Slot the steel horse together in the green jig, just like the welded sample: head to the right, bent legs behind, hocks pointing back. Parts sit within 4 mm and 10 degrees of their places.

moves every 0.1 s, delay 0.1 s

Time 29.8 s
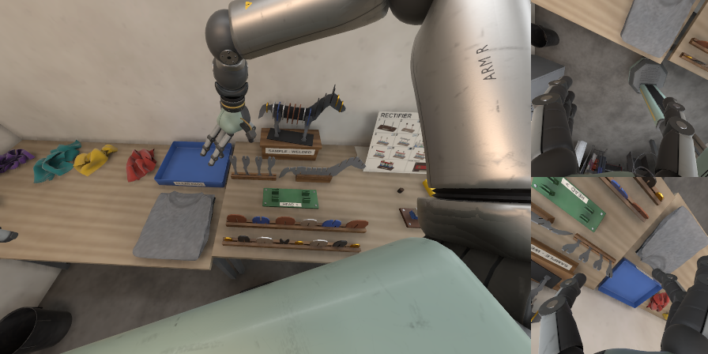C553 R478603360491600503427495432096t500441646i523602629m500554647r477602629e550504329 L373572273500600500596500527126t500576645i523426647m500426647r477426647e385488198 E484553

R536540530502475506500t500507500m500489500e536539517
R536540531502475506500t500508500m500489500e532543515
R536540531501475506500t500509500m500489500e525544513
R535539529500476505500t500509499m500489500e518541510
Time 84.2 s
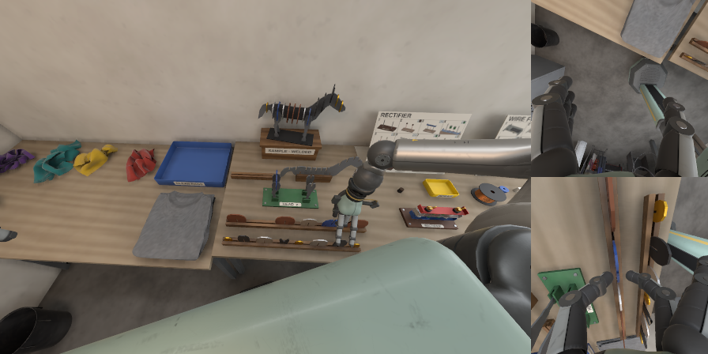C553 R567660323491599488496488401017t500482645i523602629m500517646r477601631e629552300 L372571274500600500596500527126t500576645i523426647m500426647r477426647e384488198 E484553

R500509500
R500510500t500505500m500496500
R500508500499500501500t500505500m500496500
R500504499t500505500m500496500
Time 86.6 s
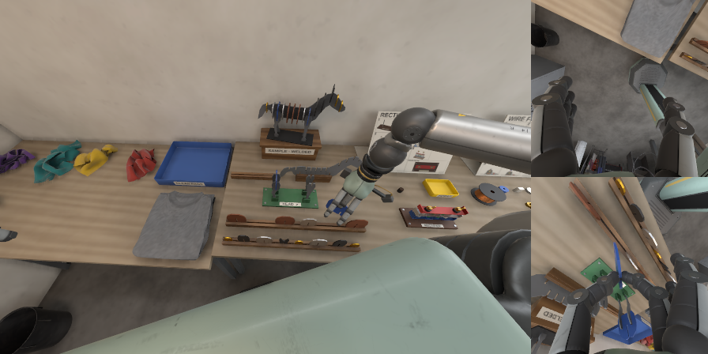C553 R564632330483599497435487426000t500492644i523578645m500508646r477578645e634549291 L372571274500600500596500527126t500576645i523426647m500426647r477426647e384488199 E484553

R483475527500530500500
R481482531500530500500
R480488534500530500500
R479493535500530501500
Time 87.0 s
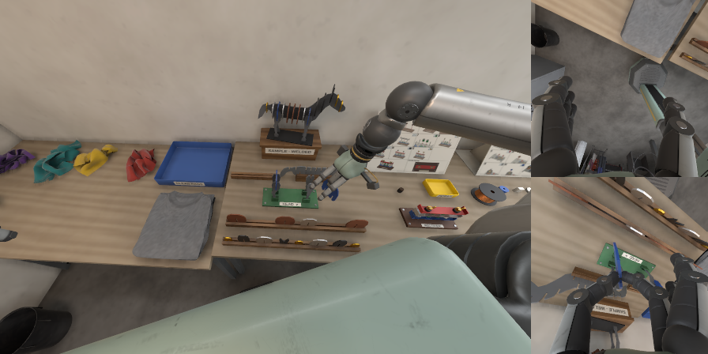C553 R556624344484599504409487462000t500492644i523578645m500508646r477578645e628545302 L372571274500600500596500527126t500576645i523426647m500426647r477426647e384488199 E484553

R479496534500530501500e477490530
R480499532500529500500e477489529
R485505524501520500500
R491509514501511500500
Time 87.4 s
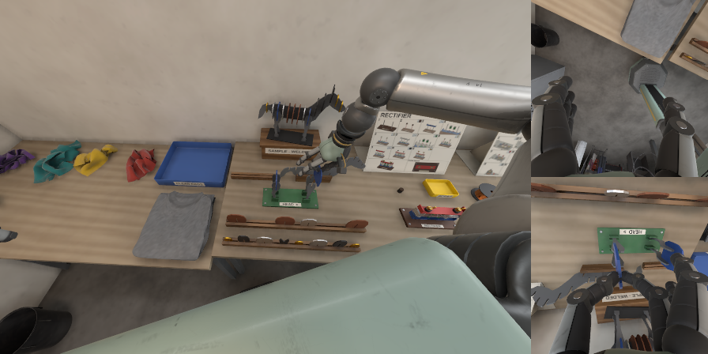C553 R548624356487599509401487497000t500492644i523578645m500508646r477578645e621541311 L372571274500600500596500527126t500576645i523426647m500426647r477426647e384488198 E484553

R497507506
hold
hold
hold
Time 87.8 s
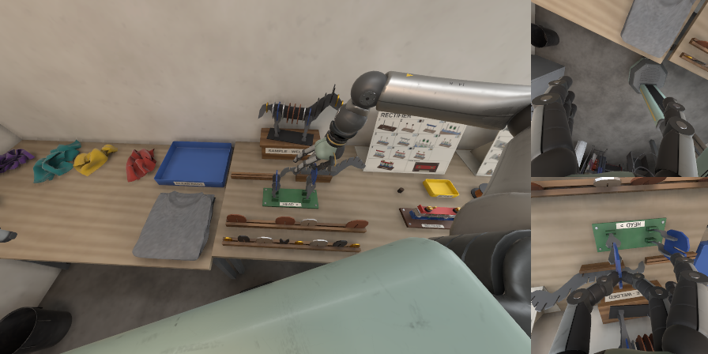C553 R547627359487599510401487503000t500492644i523578645m500508646r477578645e618542315 L373571273500600500596500527126t500576645i523426647m500426647r477426647e384488198 E484553

hold
R500500499500501500500
hold
R501501498
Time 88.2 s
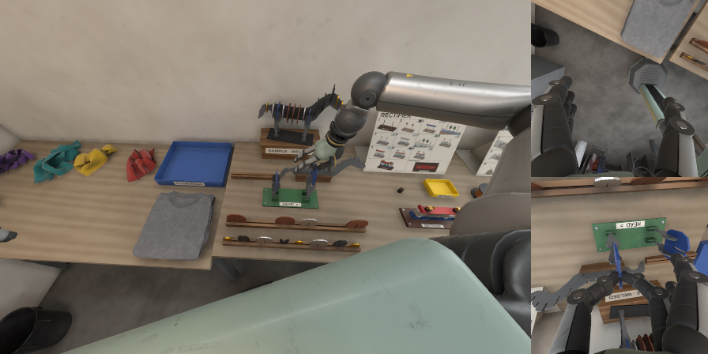C553 R547627359487599510401487504000t500492644i523578645m500508646r477578645e618542315 L373571274500600500596500527126t500576645i523426647m500426647r477426647e384488198 E484553

R501501498
R501502498
R500503499
R500505499
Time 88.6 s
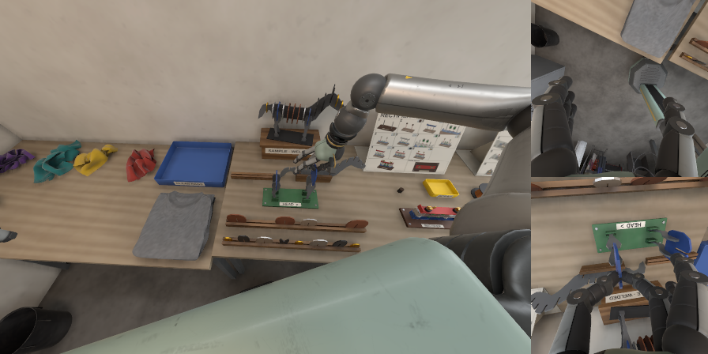C553 R547629359487599510401487504000t500492644i523578645m500508646r477578645e618542315 L373571274500600500596500527126t500576645i523426647m500426647r477426647e384488198 E484553

R500505499
R501505498
R501504498
R500505499
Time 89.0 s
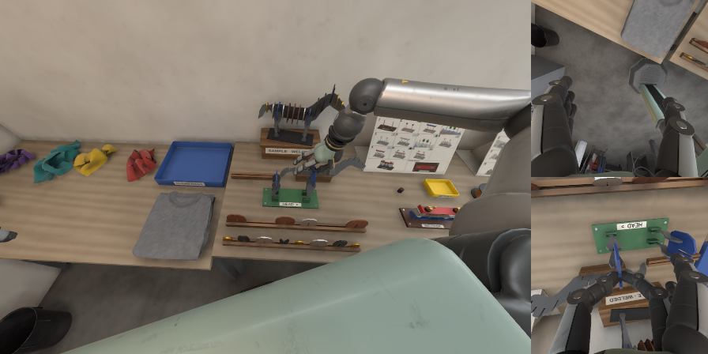C553 R547631359487599510401487504000t500492644i523578645m500508646r477578645e618543315 L373571274500600500596500527126t500576645i523426647m500426647r477426647e384488198 E484553

R500504499500500500500
R500504499
R500505499
R500505499
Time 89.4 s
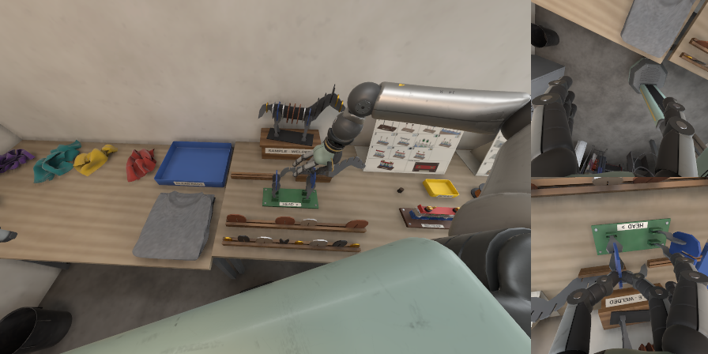C553 R547634359487599510401487504000t500492644i523578645m500508646r477578645e617544316 L373571274500600500596500527126t500576645i523426647m500426647r477426647e384488198 E484553

R500504499
R500504499
R501505499
R501505499
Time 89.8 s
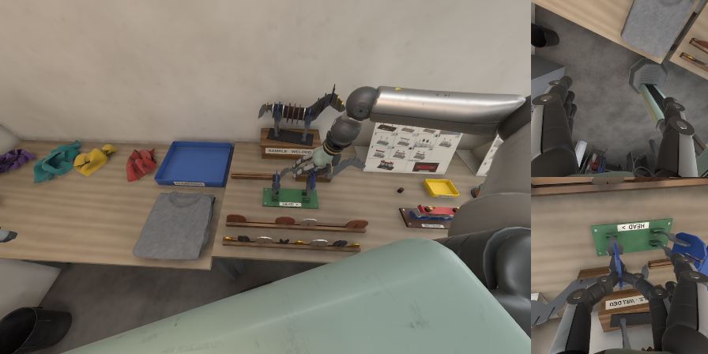C553 R547637359487599510401487504000t500492644i523578645m500508646r477578645e617545316 L373571274500600500596500527126t500576645i523426647m500426647r477426647e384488198 E484553

R500504499
R500504499
R500505499
R500504499
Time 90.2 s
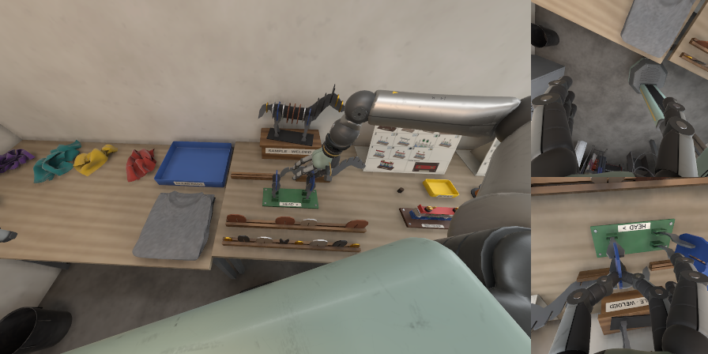C553 R547639359487599510401487504000t500492644i523578645m500508646r477578645e617546316 L373571274500600500596500527126t500576645i523426647m500426647r477426647e384488198 E484553

hold
hold
R501499498i500499500m500481491r500499500
Rt500507498m500490496r500499501
Rt500488505i500498501m500508504r500498501
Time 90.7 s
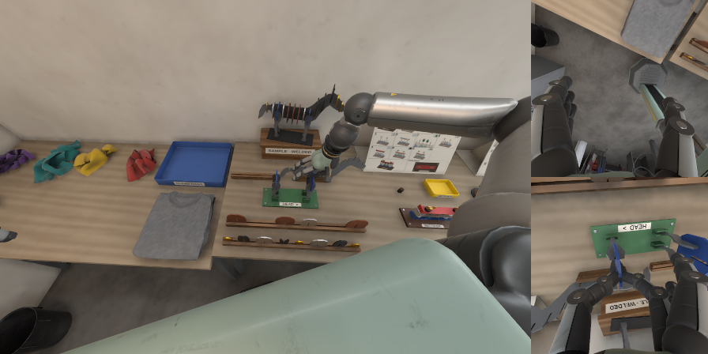C553 R547640359487599510401487504000t500492644i523578645m500508646r477578645e617546316 L373571273500600500596500527126t500576645i523426647m500426647r477426647e384488198 E484553

Rt500458507i500498501m500540506r500497501
R500500499t500444503i500497501m500552503r500497501
Rt500448498m500547499r500498501
Rt500464494m500526497
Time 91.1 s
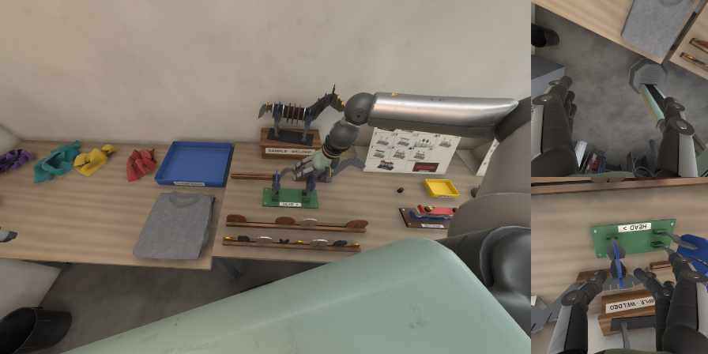C553 R547640359487599510401487504078t500453652i523575646m500548652r477575646e617546317 L373571274500600500596500527126t500576645i523426647m500426647r477426647e384488198 E484553

Rt500479494m500519495
hold
Ri500498500m500507497r500499500
R502492502499494500500t500501498i500495500m500499498r500495500
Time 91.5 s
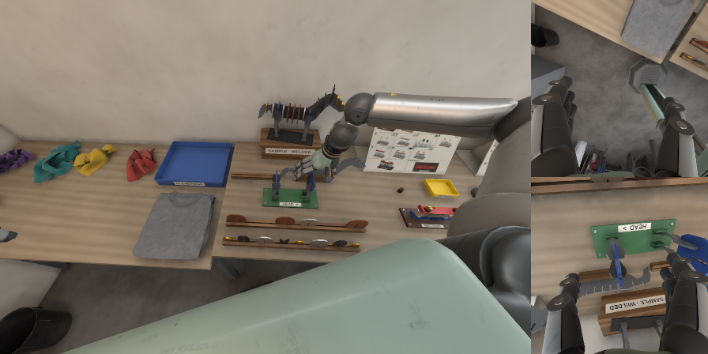C553 R547640359487599510401487504126t500427646i523574646m500572647r477574647e617546317 L373571274500600500596500527126t500576645i523426647m500426647r477426647e384488198 E484553

R505483506499486500500t500506499i500492500m500494499r500492500
R509481512499479500500t500509499i500490500m500491500r500490500
R513485518499475499500t500510500i500490500m500490500r500490500
R515490522498472499500t500509500i500490500m500489500r500490500e492491508
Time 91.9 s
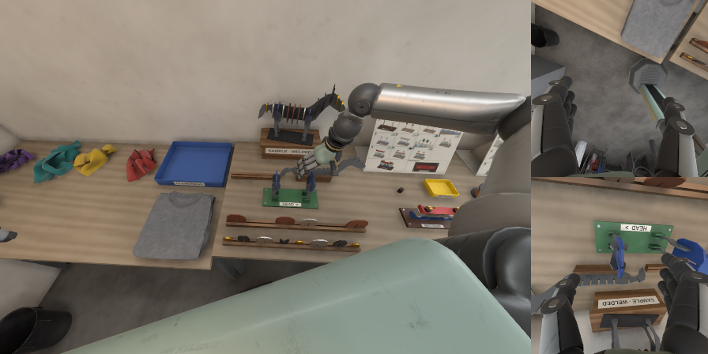C553 R550634363485599505403487481113t500433645i523563647m500565647r477564647e617544317 L373571274500600500596500527126t500576645i523426647m500426647r477426647e384488198 E484553

R516495523498471499500t500507500i500490500m500489500r500490500e488491511
R516498523498472499500t500506500i500489500m500489500r500489500e485492513
R516501523499472498500t500506500i500489500m500489500r500489500
R516504522499471498500t500507499i500488500m500489500r500489500
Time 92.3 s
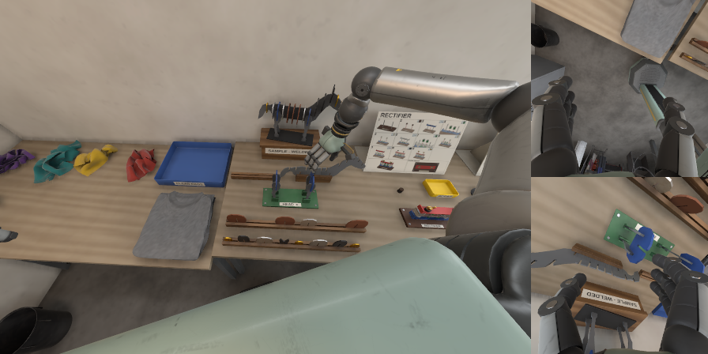C553 R556632373486599496419486444092t500442646i523551646m500551647r477551647e611541321 L373571274500600500596500527126t500576645i523426647m500426647r477426647e384488198 E484553

R515507521499471498500t500508499i500488500m500489500r500489500
R513512519499472498500t500509499i500488500m500488500r500488500
R512516517500472498500t500509500i500488500m500488500r500488500
R510520514500472498500t500510500i500489500m500488500r500488500
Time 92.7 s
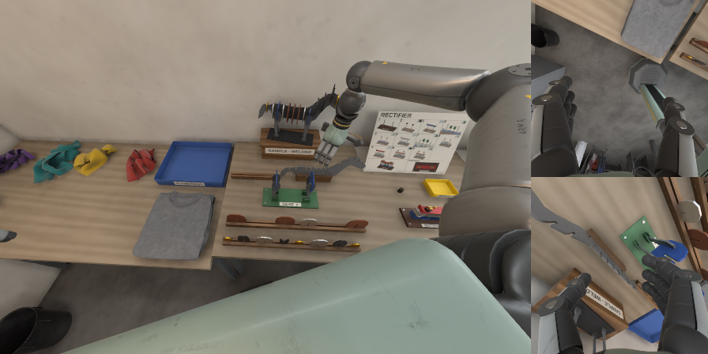C553 R562636381490599490445486418072t500449645i523538646m500539647r477540647e603540327 L373571273499600500596500527126t500576645i523426647m500426647r477426647e384488198 E484553

R508523511500472497500t500510500i500489500m500488500r500488500
R506527508500474497500t500510500i500488500m500488500r500488500
R504529505500477498500t500511500i500489500m500488500r500488500
R503528502501485499500t500512500i500495500m500495500r500494500
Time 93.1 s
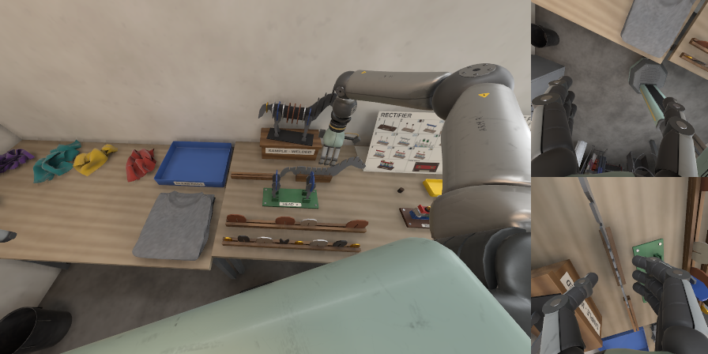C553 R566646387498599487482487403047t500460645i523525647m500525647r477525647e593543333 L373571273500600500596500527126t500576645i523426647m500426647r477426647e385488198 E484553

R502525501t500512500i500496500m500495500r500495500e490510505
R501516499501499500500t500512500m500498500
R501506499t500512500i500498500
Rt500503499i500497499m500497499r500497499
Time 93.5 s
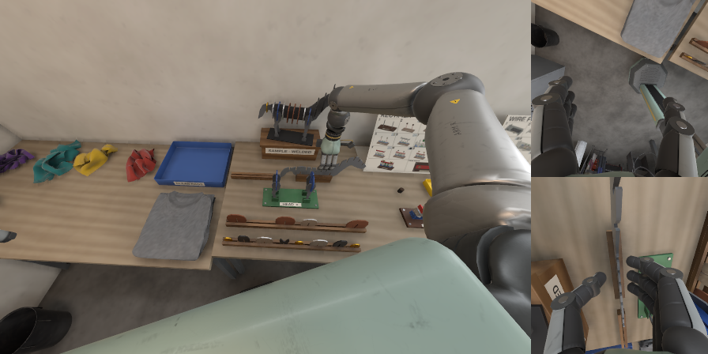C553 R566657387501599487495487401025t500474645i523518647m500518647r477517647e589548335 L373571273500600500596500527126t500576645i523426647m500426647r477426647e385488198 E484553

Rt500501500i500499500m500499500r500500499
Rt500502500i500499500r500499500
R499504499t500504500i500496500m500497500r500497500
R499512499t500505500m500495500r500496500e496515502
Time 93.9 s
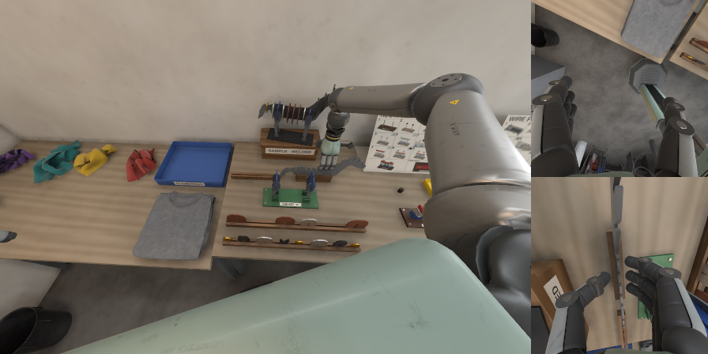C553 R566657388500599487495488401021t500478645i523516646m500516647r477516646e589548335 L373571273500600500596500527126t500576645i523426647m500426647r477426647e385488198 E484553

R500516498t500505500i500495500m500495500r500495500
R500514498t500505500i500496500m500495500r500495500
R499507499t500505500i500496500m500495500r500495500
R500502498t500505500i500495500m500495500r500495500
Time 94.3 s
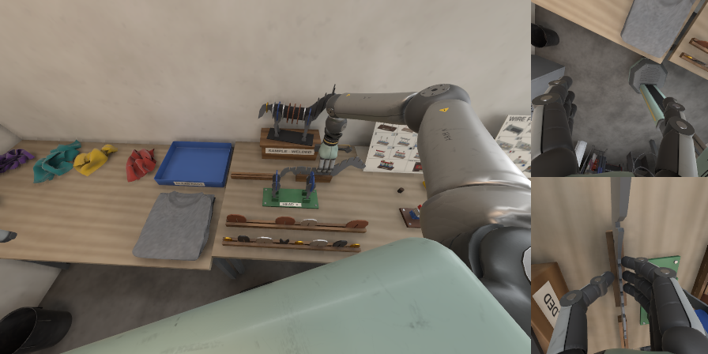C553 R566663387500599487495487401009t500484645i523511646m500511647r477511647e588553336 L373571273500600500596500527126t500576645i523426647m500426647r477426647e384488198 E484553

Rt500505500m500495500r500495500
Rt500505500i500495500m500495500r500495500
Rt500505500m500499500r500499500
Rt500506497i500497499m500496498r500497498
